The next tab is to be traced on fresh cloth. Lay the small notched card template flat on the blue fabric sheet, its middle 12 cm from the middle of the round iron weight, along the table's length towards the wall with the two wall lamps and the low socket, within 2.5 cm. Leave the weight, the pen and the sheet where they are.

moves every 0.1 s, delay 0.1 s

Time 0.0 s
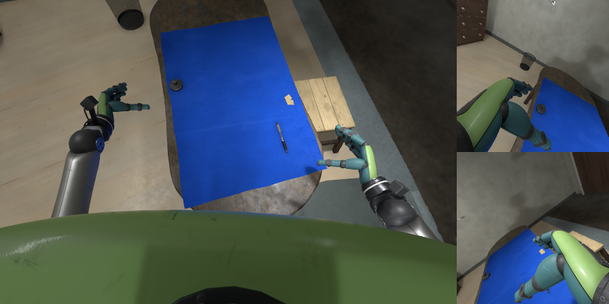C569 R571648309422535552553492585096t515488623i521606624m504606625r487607622l472604602e612600188 L427649350562548562573494432096t515512623i521394624m504394625r487393622l472396602e415627218 E503569

hold
E502491
E507467
E513434
E520402
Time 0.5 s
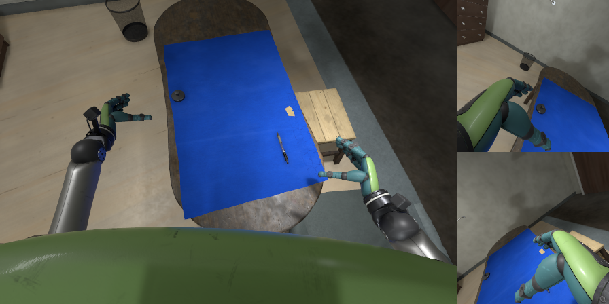C565 R572649306423534553554492584096t515488623i521606624m504606625r487607622l472604602e611602185 L428650350563548561572494431096t515512623i521394624m504394625r487393622l472396602e414629218 E504564

E525377
E528364
E528366
E524382
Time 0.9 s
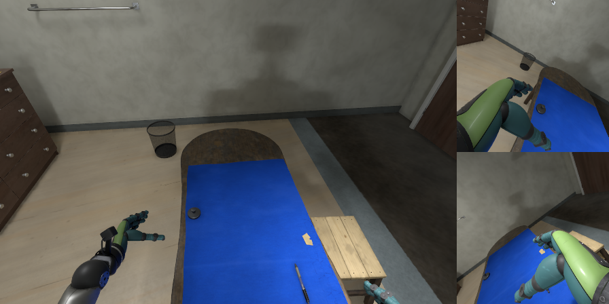C535 R580661292429534561563492577096t515488623i521606624m504606625r487607622l472604602e606614167 L442662351569548554564494424096t515512623i521394624m504394625r487393622l472396602e414640221 E510535

E518412
E511448
hold
hold
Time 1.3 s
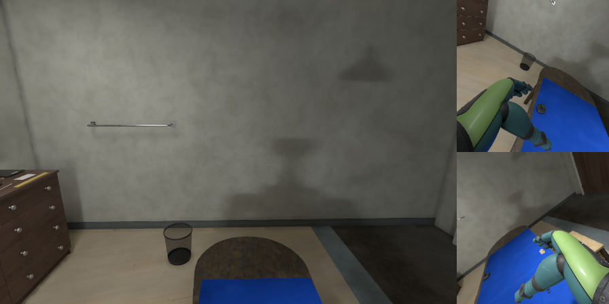C514 R585670286434534567569492572096t515488623i521606624m504606625r487607622l472604602e601623159 L452672355573548549558494419096t515512623i521394624m504394625r487393622l472396602e414650228 E514514

hold
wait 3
E499503
E494521
E487551
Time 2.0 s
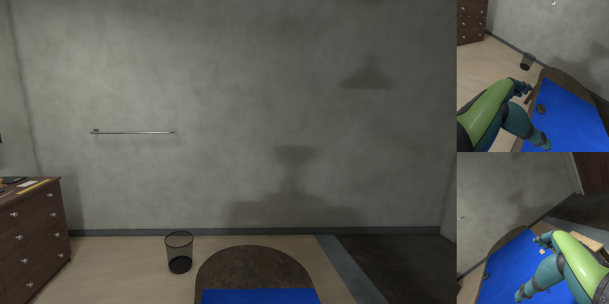C513 R585671285434534567569492572096t515488623i521606624m504606625r487607622l472604602e601623159 L452672355573548549558494419096t515512623i521394624m504394625r487393622l472396602e414650228 E514513

E478585
E471612
E468624
E470619
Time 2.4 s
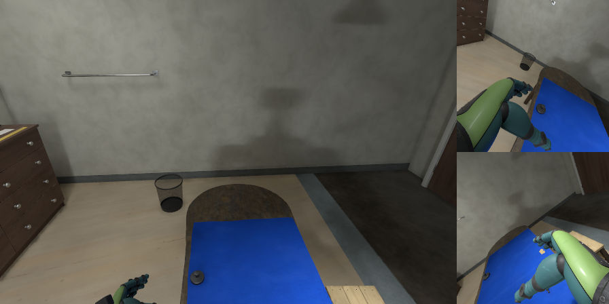C530 R580663292429534561563492577096t515488623i521606624m504606625r487607622l472604602e605616167 L442664351569548554564494424096t515512623i521394624m504394625r487393622l472396602e414643221 E510530

E476596
E485562
hold
hold
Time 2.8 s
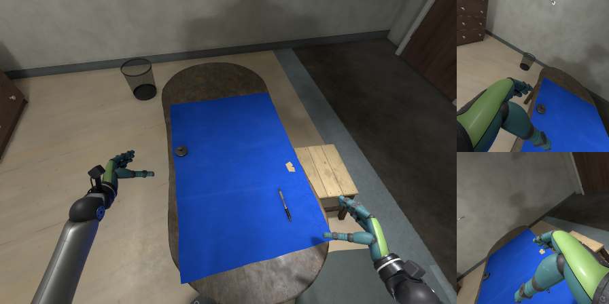C556 R572652304423534553554492584096t515488623i521606624m504606625r487607622l472604602e611605183 L428654347562548562572494431096t515512623i521394624m504394625r487393622l472396602e415632215 E503555

hold
hold
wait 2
Rt512494498i501507497m500509499r499507498l498504498
Rt518485493i502508497m500518495r498517493l496505496
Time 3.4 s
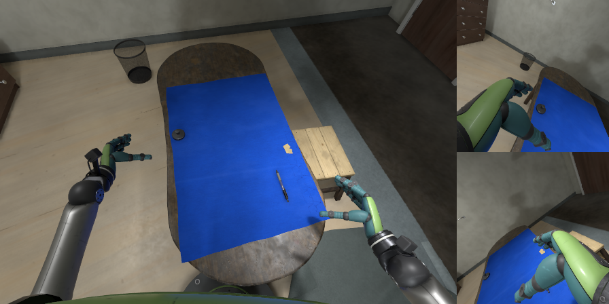C558 R571651305422534552553492584096t515488623i521606624m504606625r487607622l472604602e612604184 L427653347562548562573494432096t515512623i521394624m504394625r487393622l472396602e415631215 E503558

Rt518481490i502507497m501518494r497517493l495504497
Rt517485490i502507497m501517493r498516491l496505497
Rt515492492i501507496m500517491r498515489
Rt518497493i501508496m500515492r499512491l498505496
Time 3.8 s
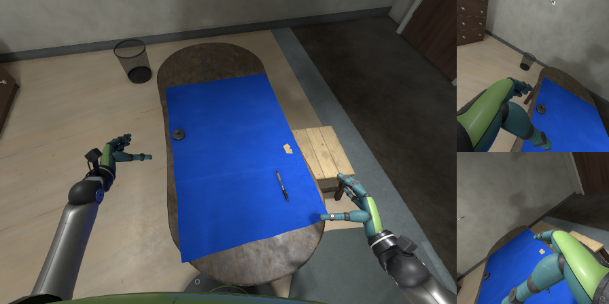C558 R571651305422534552553492584096t536471615i523614621m505626620r485625614l468607601e612604184 L427653347562548562573494432096t515512623i521394624m504394625r487393622l472396602e415631215 E503558

Rt518498493i500507496m500512493l498505496
Rt515500494m500508495l498505496
Rt515500493i500507496m500507495
Rt515498490i501506496m500507495l499505496
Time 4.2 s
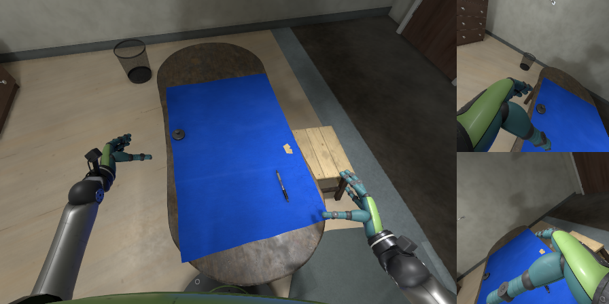C558 R571651305422534552553492584096t559472609i524622616m504644610r484637605l466612597e612604184 L427653347562548562573494432096t515512623i521394624m504394625r487393622l472396602e415631215 E503558

Rt515500490i501506495m500506495l499504496
Rt516501488i501506495l499504496
Rt514502489i501506495l498504496
Rt509502493m500501499l498504496 Li499500500m500507500r500502500
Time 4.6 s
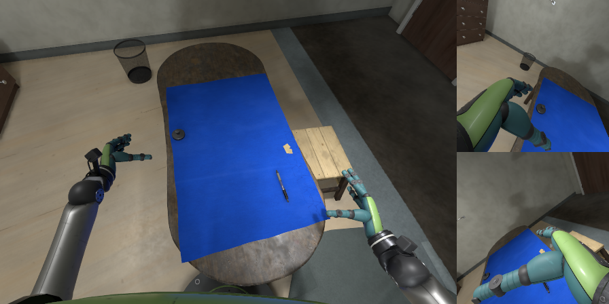C558 R571651305422534552553492584096t577472597i524627613m504651604r484637605l465616594e612604184 L427653347562548562573494432096t515512623i521394624m504394625r487393622l472396602e415631215 E503558

Ri500506495l498504495 Li497500500m500533494r500520501l501508504
Ri500506495l499504495 Li495500500m501555473r501552487l503537506
Ri500506495l499504495 Li495500500m502551457r502562458l507561486
Ri501506495 Lm502528461r502543447l506554460
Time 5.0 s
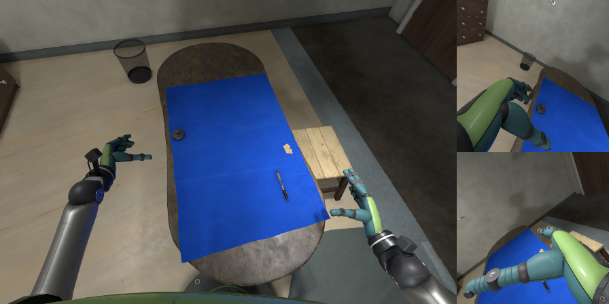C558 R571651305422534552553492584096t586474590i525631610m504652603r484637605l463619590e612604184 L427653347562548562573494432086t515512623i518395624m504428618r488418621l473408608e415631215 E503558

Ri501504496l498504495 Lm501509478r502515460l505527456
Rl498504495 Lm501503491r501501483l501504473
Rl498504495 Lm500501494l500500491
Ri500503497l499502497 Lm500500496r500500498
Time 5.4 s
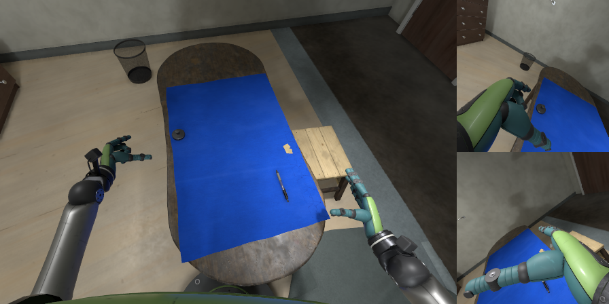C558 R571651305422534552553492584096t586474590i525635607m504652603r484637605l462623586e612604184 L427653347562548562573494432071t515512623i515395624m506457578r490460568l479462565e415631215 E503558

R499502506500499497500 L507502499499501500500l500500498
R498504514501498492500l501499501 L516504497498502501500
R497508526501498486500l501498502 L528508495497504502500l501500498
R496512536501497482500 L537511493496506502500
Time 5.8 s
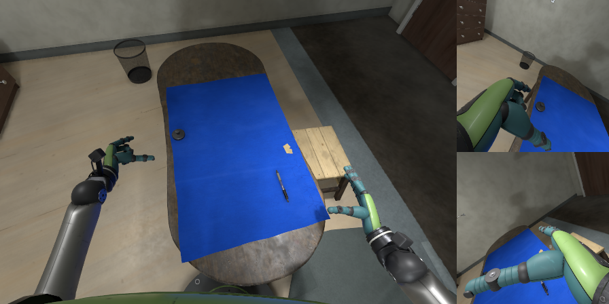C558 R571652308423538551551489585096t586474590i525636606m504652603r484637605l461625583e612606187 L430654346562549561572493431072t515512623i515395624m506457574r490460566l479461562e416632215 E503558

R495515544501497479500 L545513493496507502500l500500498
R494517548501498477500 L549514492495508503500
R493520550500500478500 L550516491495509504500e509503504
R493523552498501478500 L551518491495509505500e501502507
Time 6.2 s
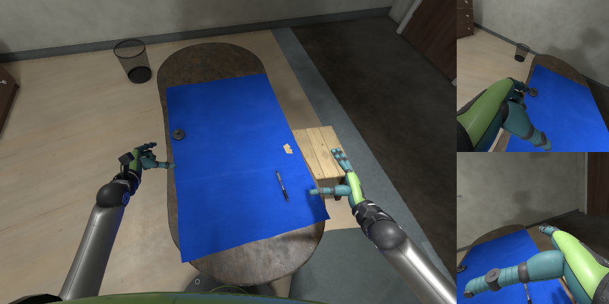C558 R569660326436559549542473587096t586474590i525636606m504652603r484637605l462623585e612614204 L449659343566555551565491425072t515512623i515395624m506457574r490460566l479461560e425634215 E503558

R493526552496502478500 L550519492496509505500e501502510
R493529552493503479500 L551519492497509505500e502503512
R492532550490504480500 L550522492497508506500e505503514
R493534545488504482500 L548523493497508507500e505503518
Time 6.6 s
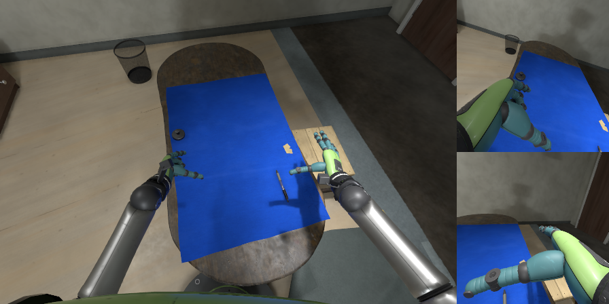C558 R566672349459579547534465588096t586474590i525636605m504652603r484637605l462623585e606623227 L472668339568563538555491417072t515512623i515395624m506457574r490460566l479461560e426635218 E503558

R493535539486504485500 L548526493497508508500e505503522
R494534532484504487500 L547528494497507509500e506503525
R496532523484503489500 L544530495498505509500e509503527
R496531518483503492500 L541532496499504509500e517503525
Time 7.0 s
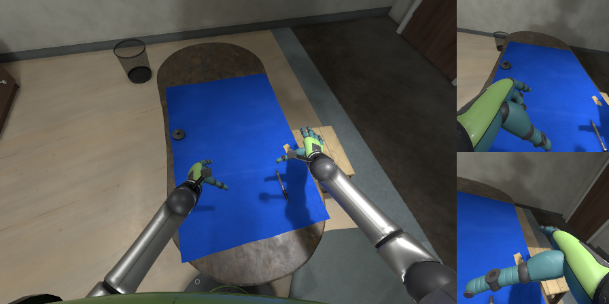C558 R564687366482594530531476592096t586474590i525636605m504652603r484637605l462623585e596625252 L492680336563572528547493412072t515512623i515395624m506457574r490460566l479461560e429637227 E503558

R497528513483503494500 L536533498499503510500e528503518
R498524509485502495500 L531532499499501510500e536503512
R499522506487501496500 L525530499499500510500
R499519504489501498500 L518527501499500509500
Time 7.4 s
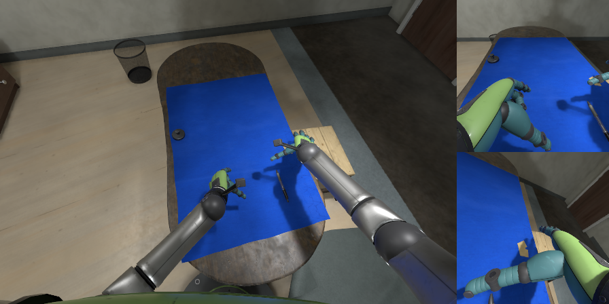C558 R563700371493600507533496594096t586474590i525636605m504652603r484637605l462623585e585621269 L508694335553581524544498410072t515512623i515395624m506457574r490460566l479461560e440638235 E503558

R499515502491501499500 L512522501498500507500
R499511501494501499500i500501499 L509518502497500505500e511498514
R499507500496501499500 L505513502e502498516
R500505500497501499500 L503509501498500502500e499499512
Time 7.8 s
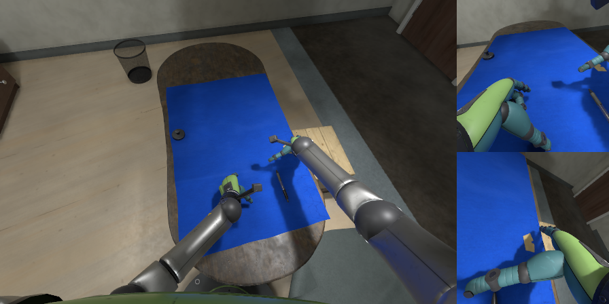C558 R562707372496600493534508594096t586474590i525636605m504652603r484637605l462623585e577618278 L514705335544587522544501410072t515512623i515395624m506457574r490460566l479461560e450637240 E503558

L501505500
R500501500
hold
hold
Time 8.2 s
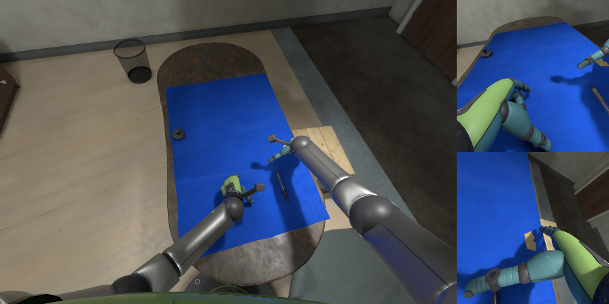C558 R562708372496600491535510593096t586474590i525636605m504652603r484637605l462623585e575617280 L515707336542588520544500410072t515512623i515395624m506457574r490460566l479461560e450637244 E503558

hold
L500501500
L500503500
L500505500
L500505500
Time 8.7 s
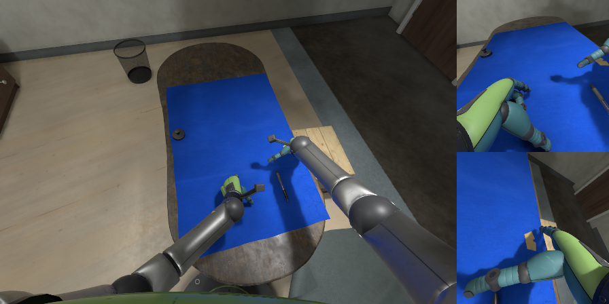C558 R562708372496600491535510593096t586474590i525636605m504652603r484637605l462623585e575617280 L515708336542588520544500410072t515512623i515395624m506457574r490460566l479461560e451637244 E503558

L500505500
L500505500e497499505
L500505500e495499507
L499505500e495499507
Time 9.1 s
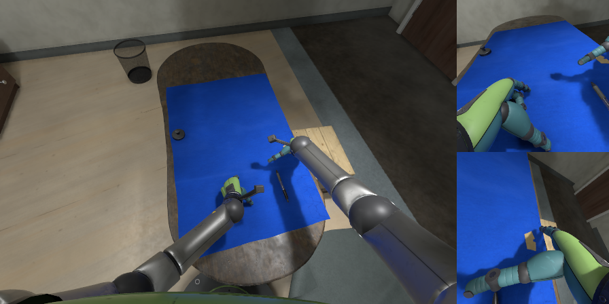C558 R562708372496600491535510593096t586474590i525636605m504652603r484637605l462623585e575617280 L515710336542588520544500410072t515512623i515395624m506457574r490460566l479461560e451637245 E503558

L499505500e497499505
L499506500
L500506500
L500500500
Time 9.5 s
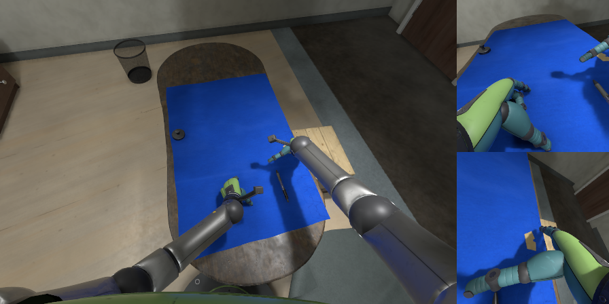C558 R562708372496600491535510593096t586474590i525636605m504652603r484637605l462623585e575617280 L515712336542588521544500410072t515513623i515394624m506457574r490460566l479461560e450636247 E503558

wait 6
L500501500
L500502500
L500502500t499499500
hold
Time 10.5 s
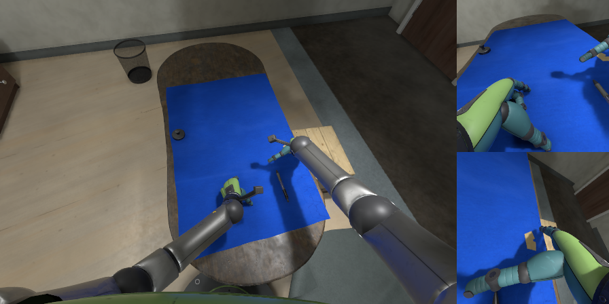C558 R562708372496600491535510593096t586474590i525636605m504652603r484637605l462623585e575617280 L515712336542588520544500410072t515513623i515394624m506457574r490460566l479461560e450636247 E503558

hold
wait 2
Lt499498501i500501500
L500502500i500502500
hold
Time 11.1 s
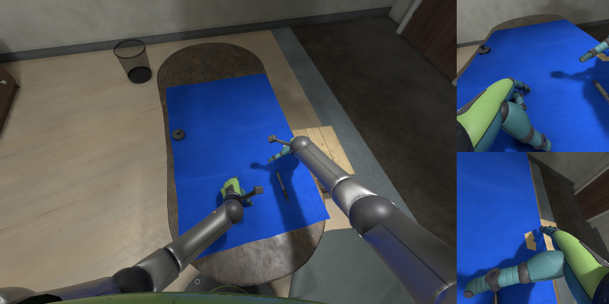C558 R562708372496600491535510593096t586474590i525636605m504652603r484637605l462623585e575617280 L515712336542588521544500410073t515513623i515394624m506457574r490460566l479461560e450636247 E503558

Lt499497501i500504501
Li500505502
Li500507502
Li500508502
Li500508502
Li500509502
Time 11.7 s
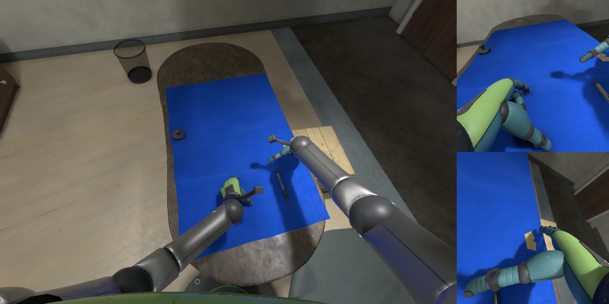C558 R562708372496600491535510593096t586474590i525636605m504652603r484637605l462623585e575617280 L515712336542588521544500410071t515513623i516397624m506457574r490460566l479461560e450636247 E503558

hold
Li499510503
Lt499497501i499510503
Li499509502
hold
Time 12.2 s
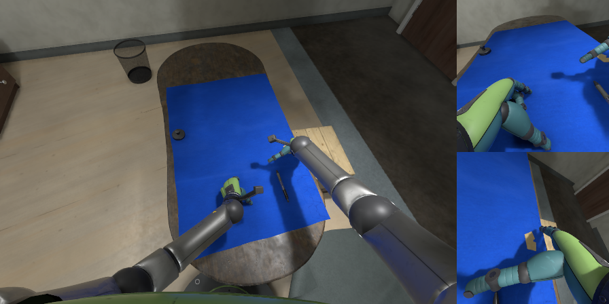C558 R562708372496600491535510593096t586474590i525636605m504652603r484637605l462623585e575617280 L515712336542588521544501410068t515512623i516401626m506457574r490460566l479461560e450636247 E503558

Lt499498500i499506501
L501503498
Lt499499500i499504500
hold
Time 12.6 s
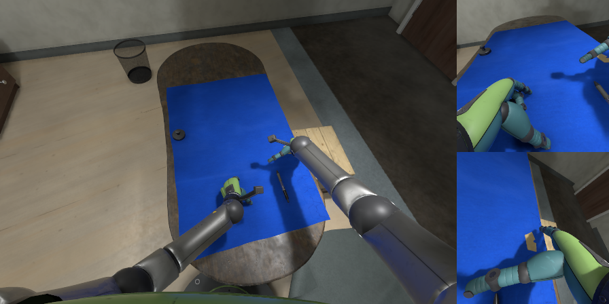C558 R562708372496600491535510593096t586474590i525636605m504652603r484637605l462623585e575617280 L515712336542588521544501410067t515511623i516401626m506457574r490460566l479461560e450636247 E503558

hold
L500502498t499500500i499505501
R499501500 Li499506501
R495503500500499500500 L500503499t499500499
R491505499500498500500 Li499506501
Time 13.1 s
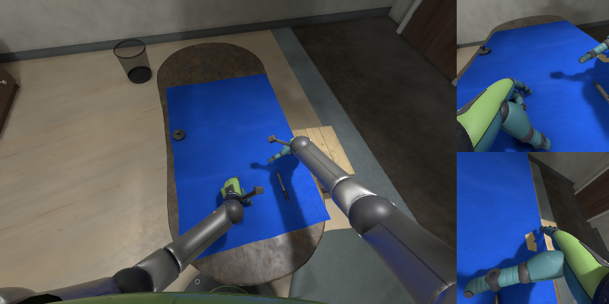C558 R562709372496600491535510593096t586474590i525636605m504652603r484637605l462623585e575617280 L515712336542588521544501410067t515511623i515402625m506457574r490460566l479461560e450636247 E503558

R488507499500497500500 Lt500499500i499507502
R489508499
R492507500500499500500
R496506500500499500500 L500502498t500501501
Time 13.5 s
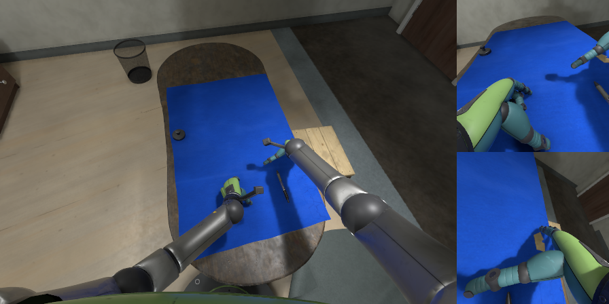C558 R557712371497600491532510594096t586474590i525636605m504652603r484637605l462623585e571618281 L515712336542588522544501410066t515511623i515403626m506457574r490460566l479461560e450636247 E503558

Li499505500
L500503499i499503500
Lt501500500
Li500501500
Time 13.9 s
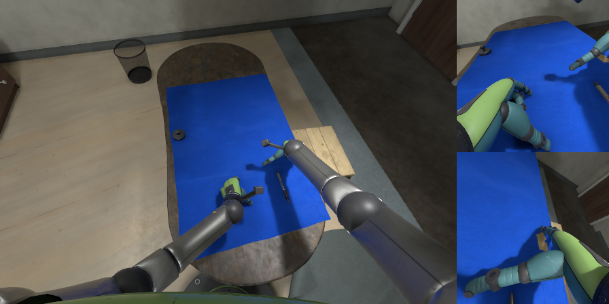C558 R557713371497600491531510594096t586474590i525636605m504652603r484637605l462623585e569617282 L515712336542588521544501410066t515512623i515404626m506457574r490460566l479461560e450636247 E503558

R500501500
R500502500
R500503500
R500504500 Li499502501
R500505500
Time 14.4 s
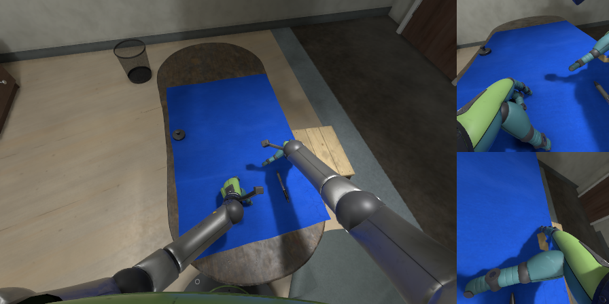C558 R557714371497600491531510594096t586474590i525636605m504652603r484637605l462623585e568617282 L515712336542588521544501410066t515512623i515404626m506457574r490460566l479461560e450636247 E503558

R500505500
R500500500
R500499499 Li500500499
Li500499499
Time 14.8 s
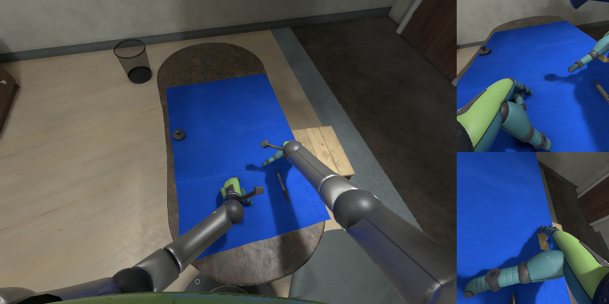C558 R557714372497600491531509595096t586474590i525637605m504652603r484638605l462623585e567617283 L515712336542588521544501410066t515512623i515404627m506457574r490460566l479461560e450636247 E503558

L500503499i500498499
hold
Li499500500
hold
R500500497500501500500
R500501494500502500500 Li499501500
